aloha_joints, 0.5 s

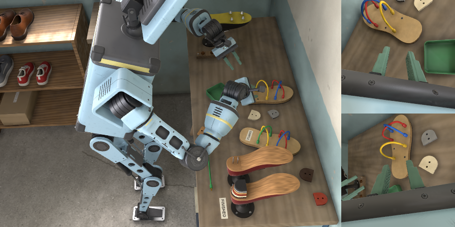R joints 64 21 -46 105 -138 68 52, 561 -13 167, 50 56 -66, 21 -82 -53, 32. L joints 64 52 -51 122 -129 67 -18, 508 184 153, 52 -36 -78, -85 -31 -42, 33. Torso joints 451. Base. Camera 261 -1198 1440, -4 65 -76, 100 -2 -7
[1.123, 0.902, -0.889, 2.130, -2.257, 1.177, -0.307, 0.30, 1.109, 0.365, -0.802, 1.829, -2.410, 1.192, 0.913, 0.29, 0.451, 0.000, 0.000, 0.000]

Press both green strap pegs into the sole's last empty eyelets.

[1.325, 0.902, -0.957, 2.278, -2.197, 1.547, -0.434, 0.30, 0.993, 0.465, -0.596, 2.059, -2.214, 1.511, 1.437, 0.29, 0.450, 0.000, 0.000, 0.000]
